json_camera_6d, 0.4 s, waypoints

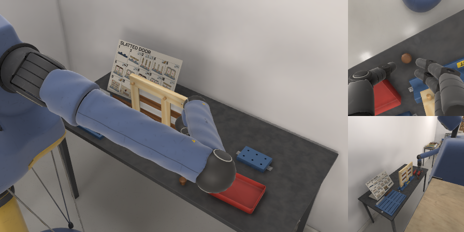R 45 233 1690, 1 76 66, -39 -60 70, 45, tips 0 -35 176, 15 33 178, -15 33 178. Base. Camera 1331, 0 -77 -64
{"arm": {"position": [0.045, 0.233, 1.690], "rotation": [-0.920, 0.264, -0.289, -0.391, -0.600, 0.698], "gripper": 0.045, "thumb": [0.000, -0.035, 0.176], "index": [0.015, 0.033, 0.178], "middle": [-0.015, 0.033, 0.178]}, "base": [0.000, 0.000, 0.000]}

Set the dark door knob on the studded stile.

{"arm": {"position": [0.039, 0.275, 1.721], "rotation": [-0.917, 0.257, -0.305, -0.399, -0.588, 0.703], "gripper": 0.045, "thumb": [0.000, -0.034, 0.176], "index": [0.015, 0.033, 0.178], "middle": [-0.015, 0.033, 0.178]}, "base": [0.000, 0.000, 0.000]}
